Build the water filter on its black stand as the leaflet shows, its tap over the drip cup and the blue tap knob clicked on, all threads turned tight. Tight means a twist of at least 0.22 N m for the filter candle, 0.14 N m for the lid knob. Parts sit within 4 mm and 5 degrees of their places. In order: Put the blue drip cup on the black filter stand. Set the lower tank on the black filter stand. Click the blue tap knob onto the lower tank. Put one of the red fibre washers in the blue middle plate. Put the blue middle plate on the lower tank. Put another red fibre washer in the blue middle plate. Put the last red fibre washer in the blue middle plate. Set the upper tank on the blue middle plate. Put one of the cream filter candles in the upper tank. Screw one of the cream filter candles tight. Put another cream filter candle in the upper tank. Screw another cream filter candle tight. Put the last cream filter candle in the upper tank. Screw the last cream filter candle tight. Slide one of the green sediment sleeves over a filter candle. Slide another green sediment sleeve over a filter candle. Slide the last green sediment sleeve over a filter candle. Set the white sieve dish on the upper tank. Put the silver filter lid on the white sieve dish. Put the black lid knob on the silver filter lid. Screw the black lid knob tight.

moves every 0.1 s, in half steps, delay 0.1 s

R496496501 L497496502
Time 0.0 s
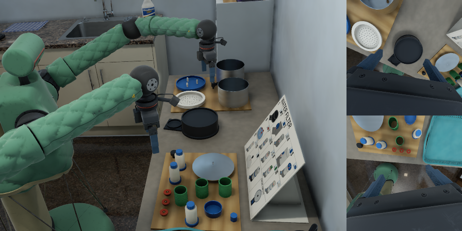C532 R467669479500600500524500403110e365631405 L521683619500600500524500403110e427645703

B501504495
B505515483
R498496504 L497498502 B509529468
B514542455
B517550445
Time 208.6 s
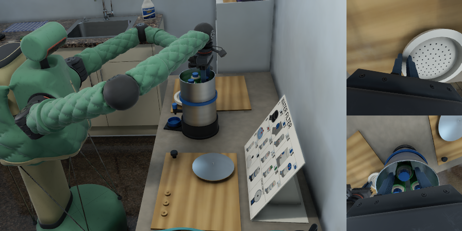C532 R517679603500600500469500405056e441633501 L507737687500600500452500412012e427680785

R496394468e486470508 L502376473e525456473
R499426423e479492473 L503374468e529456468
R503464388501500502468e475512444 L505378466e529456465
R502486370e471522432 L505374464e529454463
R500512377500498500500e472530433 L503378468e528454461
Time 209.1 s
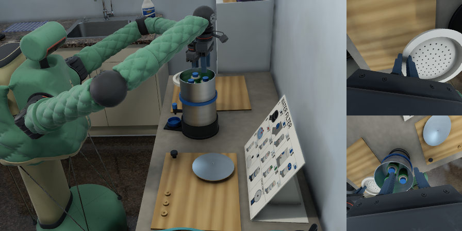C532 R518660585500600500469500405039e433626495 L508704679500600500452500412012e431667779

R497536384e475540434 L503378470e527452459
R497562400e480550437 L503378470e527450457
R499586416e488556444 L503376468e528448451
R500602427e491560452 L505392454502500499500e534452442
R499606433500498500500e492562456 L510422430e544460429
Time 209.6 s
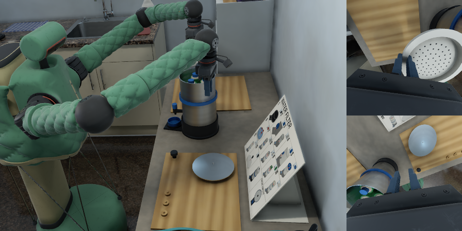C532 R518679556500600500470500405024e423639472 L510669669500600500452500412012e438650767

R499606436e491560459 L513454405e554468416
R498608434e491560462 L514478386e561478408
R498606434e491558464 L517496380e562484403
R499606436e491558469 L518502378e558488398
R498602441500498500500e492556473 L517510390e553496405
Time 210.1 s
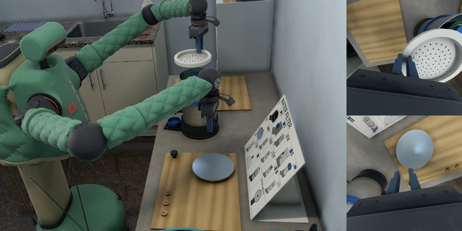C532 R518706539500600500471500404024e418651462 L514664642500600501452501412012e449643748

R498594444e493552478 L513522408e546506418
R499574456 L508522434e534512439
R498546474 L504514462e524512459
R497518490 L500504487
hold
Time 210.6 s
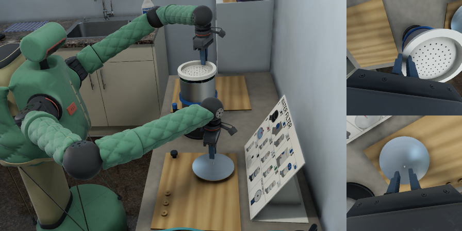C532 R518727527500600501472500404024e414662455 L518669623500600501452501412012e457642731

R498500501 L497498502
hold
hold
hold
hold
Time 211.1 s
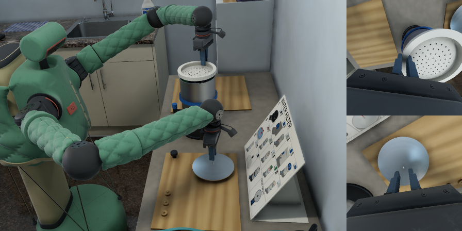C532 R518728527500600500472500404024e414662454 L518669622500600501452501412012e458642731

R499494506 L496496505
hold
R499496506
hold
L498496501
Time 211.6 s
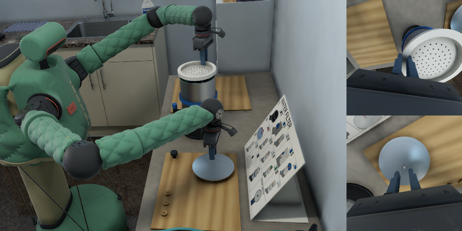C532 R518727527500600500472500404024e414662455 L517669623500600501452501412012e458642731

R498498501
R497516502 L497504502
R497536502 L498516504498500501500
R497542502 L498522504
R497534502 L500518503
R497520502 L497508502
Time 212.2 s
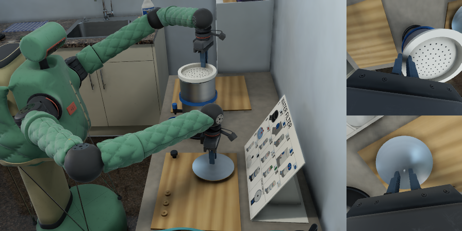C532 R518735528500600500472500404024e415666454 L518673623500600500452500412012e458644732

R498502501499500498500
hold
R497496502500500500476
L498500501
R498496501
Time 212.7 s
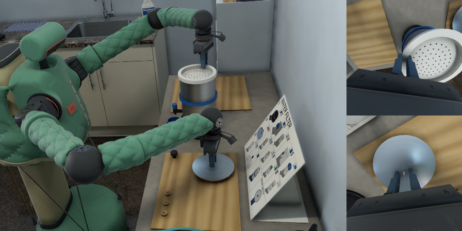C532 R518737528500600500472500404022e415666454 L517674623500600500452500412012e458644732

hold
hold
hold
L497498502
hold
hold
hold
L497496502
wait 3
L497498502500500500516
hold
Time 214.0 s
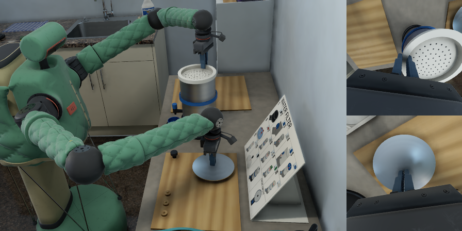C532 R518737527500600500472500404005e415666454 L517673623500600500452500412012e458644732

hold
hold
R500490503 L498492504
R498468504 L496472508
R497438510 L493454520
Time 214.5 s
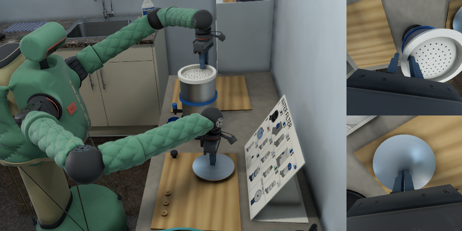C532 R518735528500600500472500404005e415666454 L517672624500600500452500412028e458644732

R494404522 L479454556
R494384535e518456527 L467466593e468506567
R492378546e521450534 L463482613e460512583
R493378550e522452536 L462490619e455520587
R493380550e525454539 L463494616500500500500e453526583
